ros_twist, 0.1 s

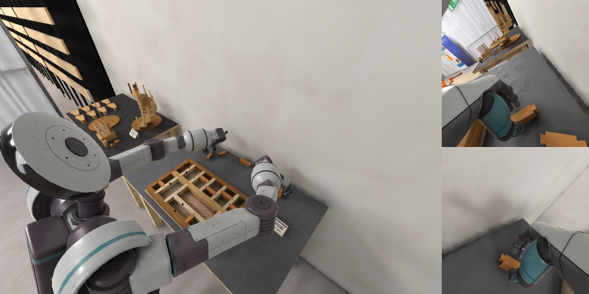R 930 -242 824, 0 -1 -100, 36 -93 1, 32, tips 21 32 153, 34 85 154, 9 85 154. L 895 371 827, 0 1 -100, 25 -97 -1, 34, tips 22 -31 153, 34 -85 155, 10 -85 154. Base. Camera 135 -567 1848, 53 57 -63, 69 -72 -6

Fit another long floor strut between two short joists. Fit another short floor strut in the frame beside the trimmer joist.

right_twist: {linear: {x: 0.006, y: 0.001, z: -0.042}, angular: {x: 0.00, y: 0.00, z: 0.00}}
right_gripper: {position: 0.033}
right_thumb: {thumb_x: 0.000, thumb_y: 0.000, thumb_z: 0.000}
right_index: {index_x: 0.000, index_y: 0.000, index_z: 0.000}
right_middle: {middle_x: 0.000, middle_y: 0.000, middle_z: 0.000}
left_twist: {linear: {x: 0.002, y: -0.003, z: -0.039}, angular: {x: 0.00, y: 0.00, z: 0.00}}
left_gripper: {position: 0.034}
left_thumb: {thumb_x: 0.000, thumb_y: 0.000, thumb_z: 0.000}
left_index: {index_x: 0.000, index_y: 0.000, index_z: 0.000}
left_middle: {middle_x: 0.000, middle_y: 0.000, middle_z: 0.000}
cmd_vel: {linear: {x: 0.000, y: 0.000}, angular: {z: 0.00}}
